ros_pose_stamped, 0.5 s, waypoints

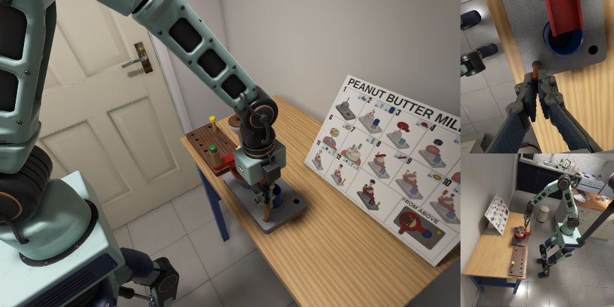R 430 -152 105, 0 0 -100, 99 -13 0, 5. Base. Camera 190 -466 640, 36 65 -67, 79 -59 -16
pose: {position: {x: 0.4304, y: -0.1516, z: 0.1050}, orientation: {x: 0.750, y: 0.661, z: -0.001, w: 0.001}}
gripper: {position: 0.0047}
base: {forward: 0.0000, left: 0.0000, turn_left: 0.000}

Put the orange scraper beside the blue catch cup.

pose: {position: {x: 0.4303, y: -0.1515, z: 0.1043}, orientation: {x: 0.748, y: 0.663, z: -0.001, w: 0.001}}
gripper: {position: 0.0150}
base: {forward: 0.0002, left: 0.0002, turn_left: 0.000}
